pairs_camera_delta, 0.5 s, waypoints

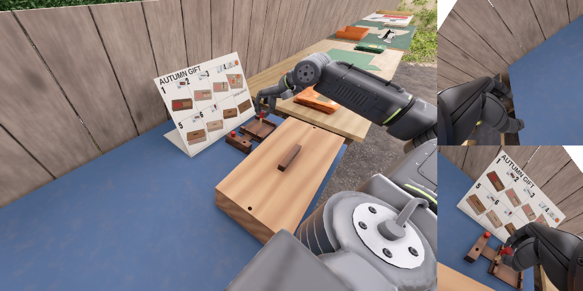R 151 -109 608, -3 71 70, -67 -54 51, 11, tips 13 30 103, 19 52 105, 5 53 104, -9 35 47, -18 35 43. L -499 365 64, 0 73 68, 89 30 -33, 44, tips 13 -11 105, 17 -67 105, 3 -68 105, -11 -68 102, -24 -70 92. Base. Head -40 43. Camera 503, 0 -73 -68

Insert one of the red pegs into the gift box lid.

R: position x=+206 y=-6 z=+19 rotation rx=+0.4 ry=+2.1 rz=+2.0 grip=-11 thumb thumb_x=+2 thumb_y=+15 thumb_z=-6 index index_x=-1 index_y=-8 index_z=-3 middle middle_x=+0 middle_y=-6 middle_z=-3 ring ring_x=+0 ring_y=+0 ring_z=+0 little little_x=+0 little_y=+0 little_z=+0 | L: position x=+1 y=+0 z=+0 grip=+1 thumb thumb_x=+0 thumb_y=+0 thumb_z=+0 index index_x=+0 index_y=+0 index_z=+0 middle middle_x=+0 middle_y=+0 middle_z=+0 ring ring_x=+0 ring_y=+0 ring_z=+0 little little_x=+0 little_y=+0 little_z=+0 | base forward=+0 left=+0 turn_left=+0.0
